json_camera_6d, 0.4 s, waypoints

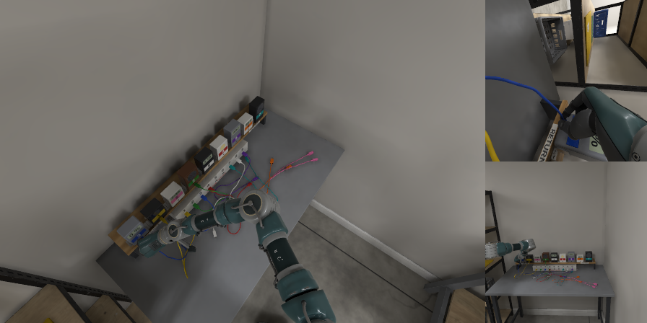R -382 328 976, -56 5 83, -60 66 -45, 0, tips 16 37 124, 18 51 125, 6 45 62, -10 43 56, -22 42 51. Base. Camera 1119, 0 -55 -83
{"arm": {"position": [-0.382, 0.328, 0.976], "rotation": [0.571, 0.746, 0.342, -0.600, 0.664, -0.446], "gripper": 0.000, "thumb": [0.016, 0.037, 0.124], "index": [0.018, 0.051, 0.125], "middle": [0.006, 0.045, 0.062], "ring": [-0.010, 0.043, 0.056], "little": [-0.022, 0.042, 0.051]}, "base": [0.000, 0.000, 0.000]}

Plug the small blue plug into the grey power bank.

{"arm": {"position": [-0.390, 0.317, 0.981], "rotation": [0.556, 0.755, 0.348, -0.613, 0.655, -0.442], "gripper": 0.000, "thumb": [0.019, 0.070, 0.108], "index": [0.023, 0.021, 0.107], "middle": [0.006, 0.045, 0.063], "ring": [-0.011, 0.043, 0.056], "little": [-0.022, 0.042, 0.051]}, "base": [0.000, 0.000, -0.001]}
